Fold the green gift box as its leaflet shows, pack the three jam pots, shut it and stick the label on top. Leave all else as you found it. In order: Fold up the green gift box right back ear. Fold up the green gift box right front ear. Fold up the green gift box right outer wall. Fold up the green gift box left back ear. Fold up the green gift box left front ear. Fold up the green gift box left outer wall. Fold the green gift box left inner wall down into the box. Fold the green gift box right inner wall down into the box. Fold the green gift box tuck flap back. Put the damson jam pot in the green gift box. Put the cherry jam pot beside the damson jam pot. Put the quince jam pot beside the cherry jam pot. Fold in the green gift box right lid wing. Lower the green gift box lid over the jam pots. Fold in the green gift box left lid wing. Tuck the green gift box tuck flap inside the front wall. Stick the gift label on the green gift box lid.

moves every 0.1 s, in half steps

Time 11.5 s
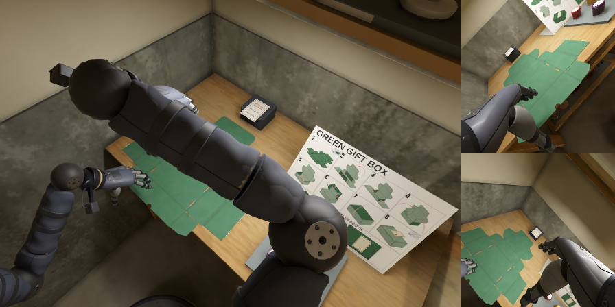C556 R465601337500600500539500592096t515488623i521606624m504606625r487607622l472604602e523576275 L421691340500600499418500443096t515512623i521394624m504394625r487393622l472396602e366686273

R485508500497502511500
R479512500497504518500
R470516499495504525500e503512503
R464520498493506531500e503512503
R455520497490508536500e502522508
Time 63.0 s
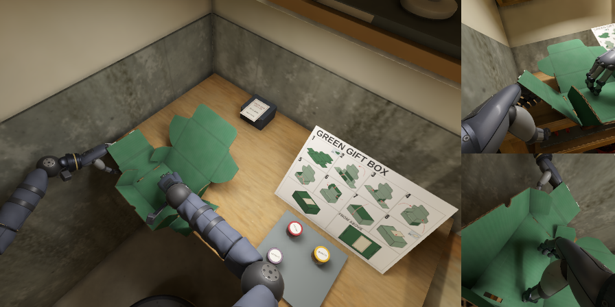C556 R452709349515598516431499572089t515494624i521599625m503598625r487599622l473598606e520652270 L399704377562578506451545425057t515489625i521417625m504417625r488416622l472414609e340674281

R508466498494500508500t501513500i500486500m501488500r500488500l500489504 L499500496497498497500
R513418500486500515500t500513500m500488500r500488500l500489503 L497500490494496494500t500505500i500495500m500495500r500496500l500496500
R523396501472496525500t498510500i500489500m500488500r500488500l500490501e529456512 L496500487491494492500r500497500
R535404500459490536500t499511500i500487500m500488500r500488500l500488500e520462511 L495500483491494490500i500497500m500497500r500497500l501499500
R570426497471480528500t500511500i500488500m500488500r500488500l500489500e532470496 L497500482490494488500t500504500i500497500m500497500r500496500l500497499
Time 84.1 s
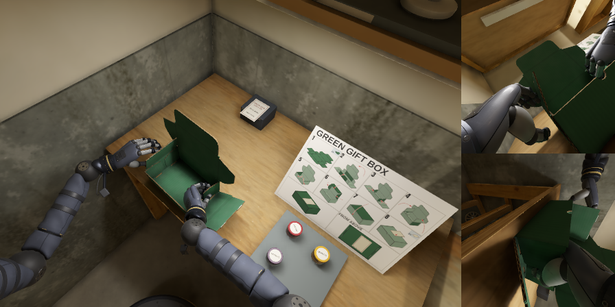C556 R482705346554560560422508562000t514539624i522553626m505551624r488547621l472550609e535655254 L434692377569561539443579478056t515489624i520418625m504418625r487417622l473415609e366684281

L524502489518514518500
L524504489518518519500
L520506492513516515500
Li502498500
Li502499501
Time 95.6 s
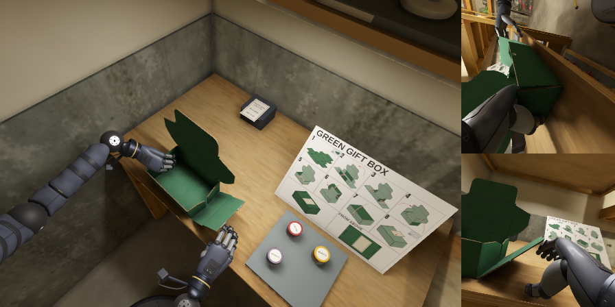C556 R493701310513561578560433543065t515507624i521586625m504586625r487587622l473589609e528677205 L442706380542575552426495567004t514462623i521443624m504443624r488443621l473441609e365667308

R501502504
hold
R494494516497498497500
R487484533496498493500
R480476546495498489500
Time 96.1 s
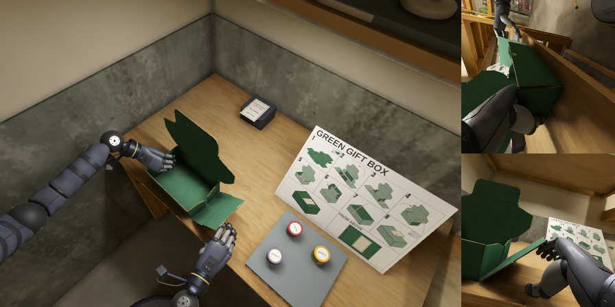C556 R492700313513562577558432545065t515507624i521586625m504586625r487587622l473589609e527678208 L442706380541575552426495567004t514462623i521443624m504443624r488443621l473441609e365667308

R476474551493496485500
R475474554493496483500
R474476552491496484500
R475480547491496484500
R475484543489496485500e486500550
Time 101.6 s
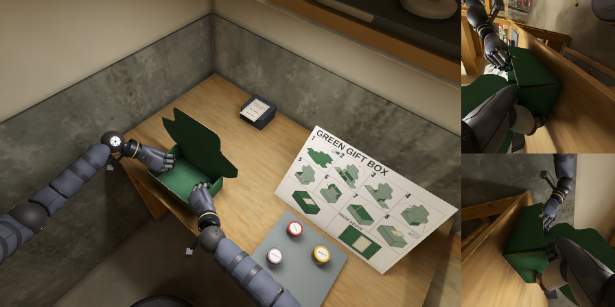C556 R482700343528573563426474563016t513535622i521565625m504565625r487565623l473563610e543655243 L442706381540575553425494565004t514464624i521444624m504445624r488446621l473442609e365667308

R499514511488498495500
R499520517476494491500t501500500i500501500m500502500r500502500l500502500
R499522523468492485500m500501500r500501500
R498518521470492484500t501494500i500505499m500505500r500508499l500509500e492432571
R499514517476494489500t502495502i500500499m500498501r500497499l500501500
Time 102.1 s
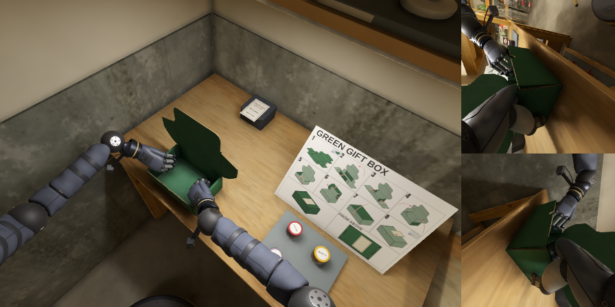C556 R482704346533581548421497561028t514527623i521570625m504569624r487570622l473569610e542643257 L442706381540575553425494566004t514463624i521444624m504445624r488446621l473442609e365667308

R501510510486496494500t502496502i500501500
Rt501498501i500502500
Rt501505499i500499500m500500499
Rt501514497i500494499m500498499
R501502504t501514497
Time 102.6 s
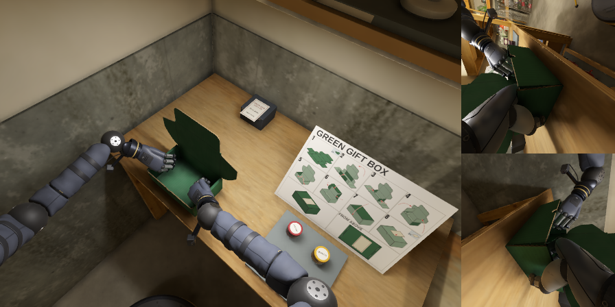C556 R483705346534583545420501560025t515528624i521568625m504565625r487563622l473566610e541639260 L442706381541575553425494566004t514463624i521444624m504444624r488446621l473442609e365667308

Rt501515497i500493499m500496499r500501500
R497498505t501516495i500493498m500496498
R499498502t501518494i499491498m500495498
R501498502503500503500t502521493i499490497 L499522496501502498500
R501498502506500506500t502522492i499489497m500494498
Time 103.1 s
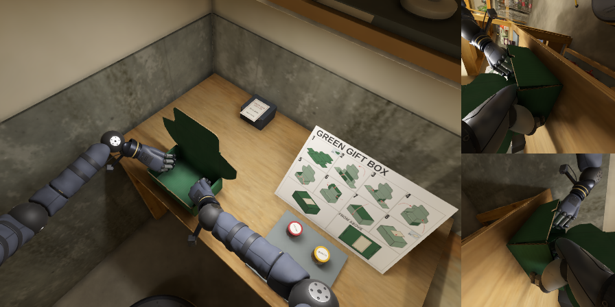C556 R483705346533583546420499560021t515530623i521567625m504564624r487564622l473566610e542639259 L442706381541575553425494566004t514463624i521444624m504444624r488445621l473442609e365667308

R502496501507500510500t502523492i500488497
R504496499510500514500t503525491i500486496m500491497r500497500l500498500
R506498498511500515500i500485496l500497500 L501522496
R506498498511500515500i499485495m501489496r500497500
R504498501510500512500t504522492m501489497r501494498l500498500
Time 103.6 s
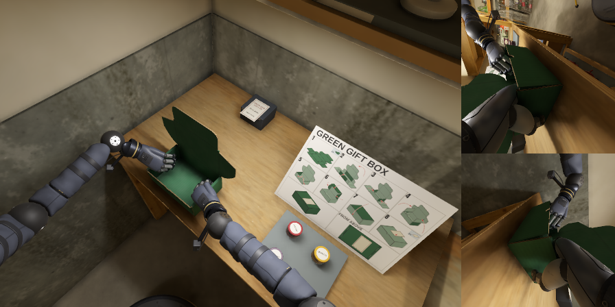C556 R484704345523581553421483559011t514536622i521562624m504562624r487563622l473564610e545644252 L442706381541575552425495566004t514463624i521444624m504444624r488446621l473442609e365667308

R502500501507500508500
R501500504504500505500t504521492i499491497m500491497r501494498l500496499
Rt504521492i500493499l500495499
R499500504501500502500i500493499
Ri500493498
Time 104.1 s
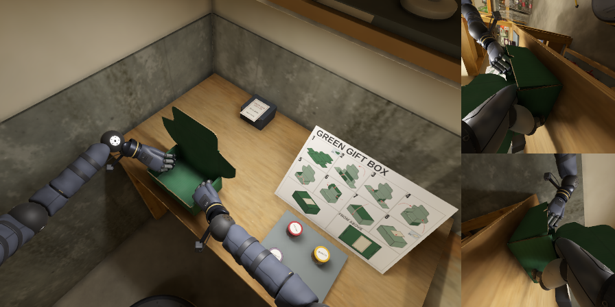C556 R484704345520581555422480559005t514537622i521556623m504558624r488560621l473563610e546646249 L442706381541575552425495566004t514463624i521444624m504444624r488446621l473442609e365667308

hold
Rt504521491
hold
Rm500495498
R497502505501502498500t504519493i500495498
R495512504499504477500t504514495i500497499m500497499r500497499
R492522502498508459500t504512496i500498499
R492524502500506465500t503509497i499498499m500498499
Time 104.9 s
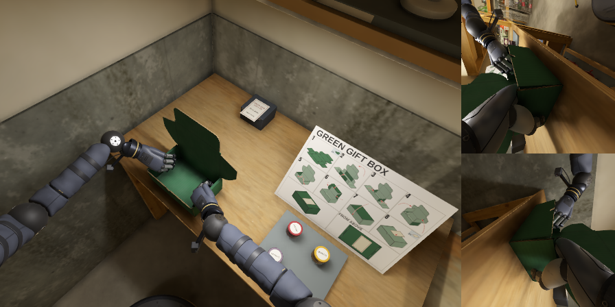C556 R484706345535577553421493561005t516537623i521557623m504558624r488559621l473560609e543647253 L442706381541575553425494566004t514463624i521444624m504444624r488445621l473442609e365667308

R494526502499504482500t502508498i499499500r500499500
R498534501498502492500t502507498m500499500
R498540501t501508497i500501500
R500542500m499500500
R500542500t502508498
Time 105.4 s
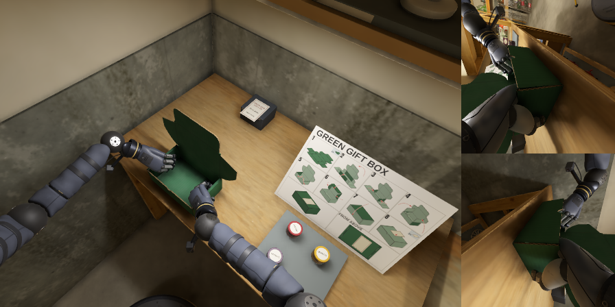C556 R484707345540576552422498562007t513535623i520557623m504557624r488558621l473559609e541648255 L442706380540575553425494566004t514463624i521444624m504444624r488445621l473442609e365667308

R502542499i500501501m500501500
hold
R504540501
R504538501
R504526501502500485500
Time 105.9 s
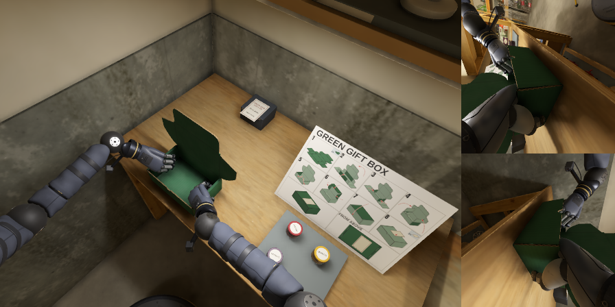C556 R483707345539577551422498563009t513534623i520559624m504558624r488558621l473559609e540647255 L442706380540575553425494566004t514463624i521444624m504444624r488445621l473442609e365668308

R502516501499498482500t503509498
R501514504500498485500t503509498i500498500m500498500
R501516502
R501516502504500493500t502509497
Rt502510497i500498499m500497499
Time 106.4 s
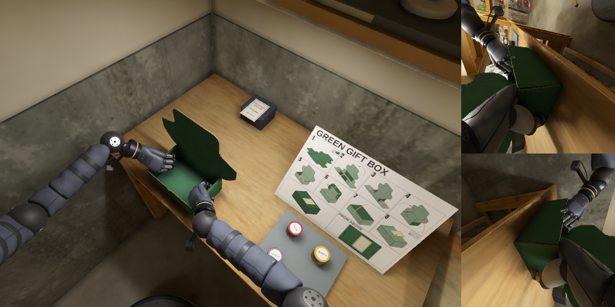C556 R484707345543576549422504562007t514536623i520558625m504557625r488558621l473559609e540646257 L442706380540575553425494566004t514463624i521444624m504444624r488445621l473442609e365668308

R501516502t502513496i500496499m500496499e496504501 L501520498
R502508499t503521492i500492497m500494498r500499500 L505514494501498498500
R508500493t503526489i500489496m501493497r500498499 L512506490501492498500
R523498478503502495500t503526488i500489495m501492496 L528504475
R539498463503504497500t503526488i499488495m500491496 L545504461501502498500
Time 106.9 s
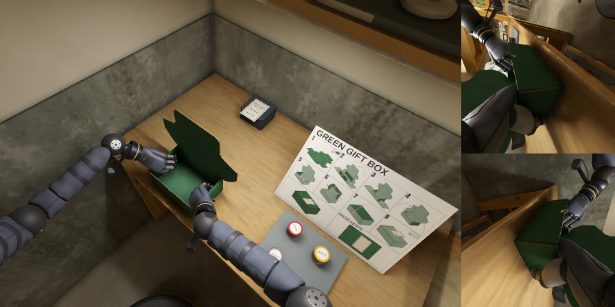C556 R486706343544575549422506562004t515538623i521557624m505557625r488557621l473559609e542645255 L444706379538574555422494563004t514463623i521444624m504444624r488444621l473442609e364669306

R551498453t502526488 L556504450
R552500451503504497500 L558504449501504498500
R542502460m501491496 L548506458499504498500
R529502472501502498500 L534506469498504499500t504479492i499508497m500504498r500503499
R515500487 L518504482494502495500t501493498i500503499m500501499r500501500
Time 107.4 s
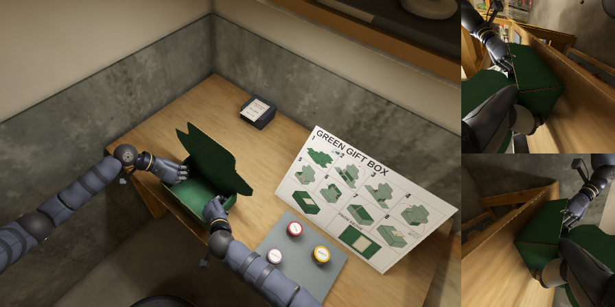C556 R498706331546574548424505565004t515538623i520557624m504557625r488557621l473559609e551644242 L457706368541574554424494565004t514463624i521444624m504444624r487445621l473442609e368672303

L506500492493500492500t500501500i500499500m500499500r500499500l500499500
R501502502 L501500496494500494500t500502500i500498500m500498500r500498500l500498500
R498504501499500498500 L501500498t500499499i500499500m500499500r500499500l500499500
R498504501499500496500 L502498499t501499499i500498500m500498500r500498500l500498500
R500506500 L500494500t501503499i500495500m500495500r500494500l500494500
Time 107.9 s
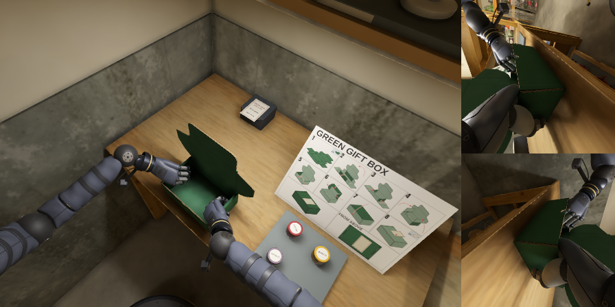C556 R498706331547574548424507565004t515538623i520557624m504557625r488557620l473559609e551643242 L458705367543574551424500565011t513468624i521442624m504442624r487443621l473440609e368673303

L499478498t501513500i500485501m500487501r500489500l500489501
R500506500 L497458497t501507500i500493501m500494501r500493500l500493500
R499508498499502498500 L494440495t501510500i500489501m500490501r500488500l500490500
L494426494t501503500i500496500m500495500r500493500l500494500
L493420492t500508500i500491500m500490500r500489500l500490500
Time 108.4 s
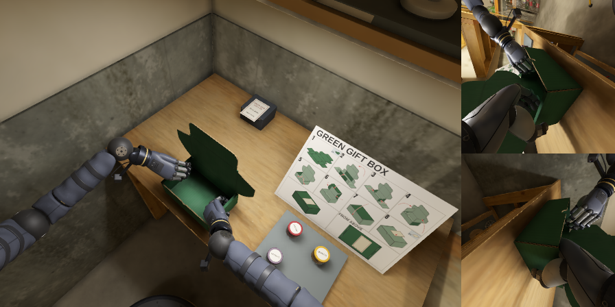C556 R498707331547575547424507565004t515538623i520557624m504557625r488557620l473559609e551643243 L457692366544574551424500565037t515479624i521427625m504428625r487427621l473426609e365670305

R499508498 L493424492
Rt502526488m501490495r500499500 L494454495
R499508498501500496500 L498486501l499498500
hold
R499508498501500498500
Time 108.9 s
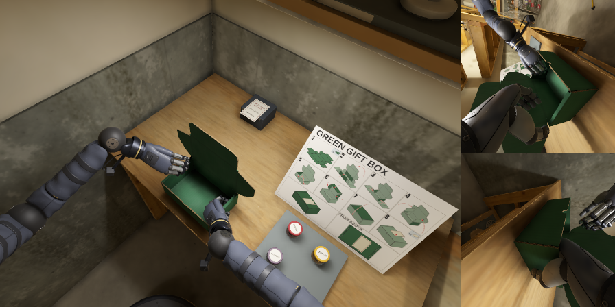C556 R498707331548575547424508565004t514538623i520557624m505557625r487557621l473559609e551643243 L456682365544574551424500565048t515485624i521422625m504422625r487421621l472419609e364668308

hold
hold
L500500500
L499498498
hold
hold
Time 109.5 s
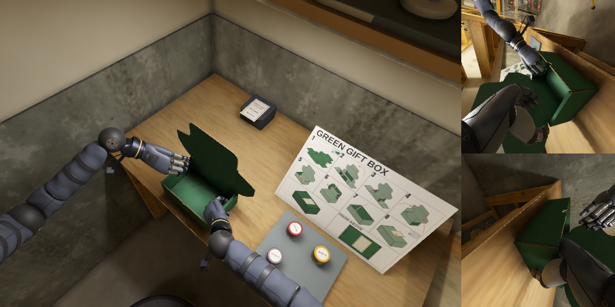C556 R498707331547575547424508565004t514538623i520557624m505557625r487557621l473559609e551643243 L456681365544574551424500565048t515485624i521422625m504422625r487421621l472419609e364668308

hold
L496480495489480491500t500499500i500501500m500501500r500501500l500501500
L495460489476456482500i500500501m499500500r500502500l500502500
L493448483466440479500t501494500i500502500m500501500
L493442483463434476500t500497501i500503500m500502500r500502500l500502500
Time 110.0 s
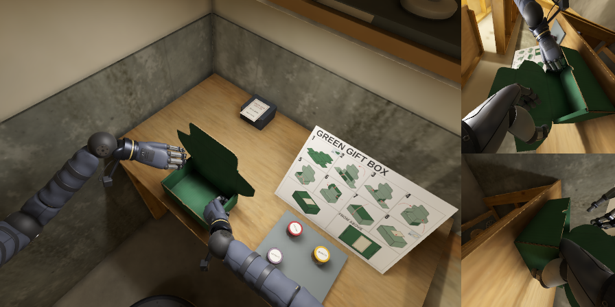C556 R498707331547575547424508565004t514538623i520557624m505557625r487557621l473559609e551643243 L454673362535579550408520533044t515482624i521423625m504422625r487422621l472420609e362671304

L495436485461432476500t501493500i500504500e522528468
L500430487461432476500t500499500i500502500m500503500r500502500l500502500e546526478
L513420496462436478500t500495499i500503500m500502500r500502500e570514497
L530410503464438478500t500501500i500501500m500502500r500503500l500502500e598498520
L562394512464436478500t500497500i500502500m500501500r500502500l500502500e619466554
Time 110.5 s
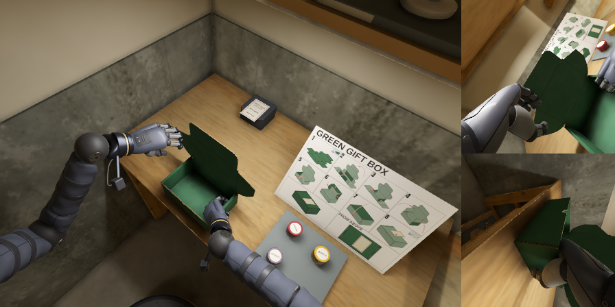C556 R498707331548575547424508565004t514538623i520557624m505557625r487557621l473559609e551643243 L458651360526588539415540465037t515478624i521427625m504426625r487426621l472423609e377675301

L590384521463438480500t500501501m500502500r500502500l500503500e610422588
L597396523469448482500t500497500i500503500m500501500l500502500e586400591
Rt501525488m500489494 L586424520479460486500t500498500i500503500m500503500r500503500l500503500e559406570
L561474515489478493500t500495499m500501500r500503500l500503500e525442541
L538518509497492497500t501487497i500506498m500503499r500506500l500505500e495478518
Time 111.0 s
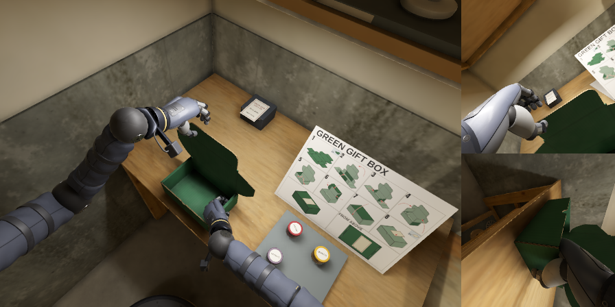C556 R498707331547575547424508565004t514538623i520557624m504557625r487557621l473559609e551643243 L479633365524593529440538430029t515473624i521431625m504428625r487429621l472428609e397654320

L520540504t500498500i500504500m500504500l500504500e477498507
L507540504t499500501i500503500r500505500l500505500e470502505
L502536501t499502502i500502501m500504501r500504500l500504500e477508499
L500532500t500499500i500504500m500504500r500505500l500505500
L500522500t500496500i500504500m500505500r500504500l500504500
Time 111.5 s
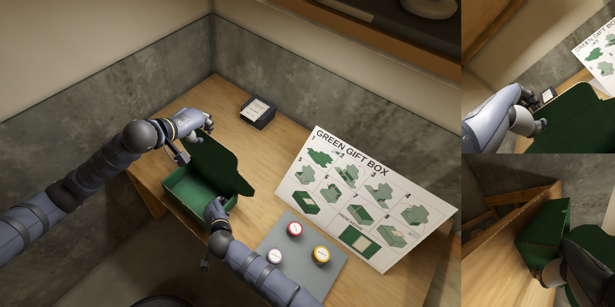C556 R498707331547575547424508565004t514538623i520557624m504557625r487557621l473559609e551643243 L481642365525592529440538430019t515470624i521437625m504435625r487438622l472435609e392655320

L500514500t500496500i500505500m500505500r500505500l500506500
L500508500i500504500m500505500r500504500
Lt500496500i500504500m500505500l500501500
Lt500495499m500501500l500501500
Lt501486496i500507498m500503499l500501500
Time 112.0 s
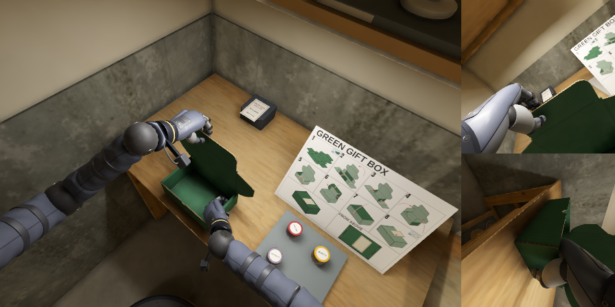C556 R498707331547575547424508565004t514538623i520557624m504557625r487557621l473559609e551643243 L481644365525592529440538430006t515463624i521443625m504441625r487442621l472439609e391656320

Lt502479492i499511496m500506498
L501500502t503478490i499512495m500507497r500505500l500502499
Lt503478489i499513494l501504499
Li500514494m500505497r501504498
Lr501505498l501503499
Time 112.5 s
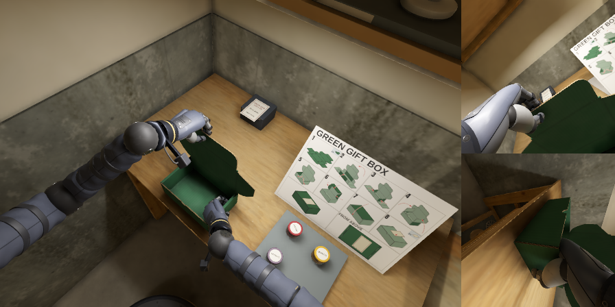C556 R498707331547575547424508565004t514538623i520557624m504557625r487557621l473559609e551643243 L481644365525592529440538430000t516458622i522446624m504445624r488444622l472440609e391656320

hold
Lt502478490r500503499
Lr500504498l500502500
hold
Le480480517
Le462458533
Le459448536
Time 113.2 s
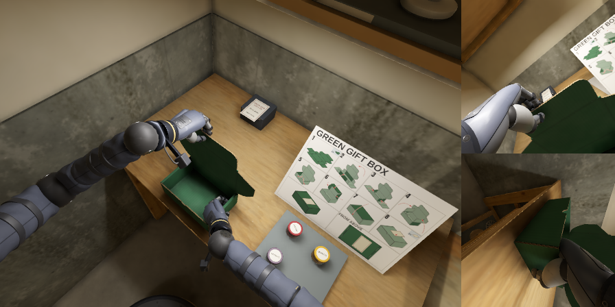C556 R498707331547575547424508565004t514538623i520557624m504557625r487557621l473559609e551643243 L481644365525592529440538430000t516458622i522446624m504445624r487445622l472440609e387651323

Le462446533
Le465446529
Le469442528
L499500498501500498500e469446522
L488508487518500484500e454492499
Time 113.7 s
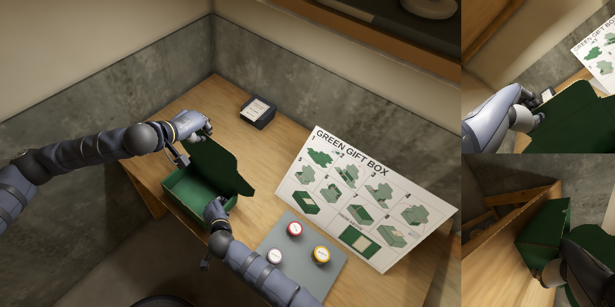C556 R498707331547575547424507565004t514538623i520557624m504557625r487557621l473559609e551643243 L481643365527591532441541431000t516458622i522446624m504445624r487445622l472440609e378636331

L475516472537498470500
R501506498 L468524464543500462500m501504499r501504498l501503499
L469534466545500461500
L475542474543498464500e448586432
L482550481538498466500e464580429
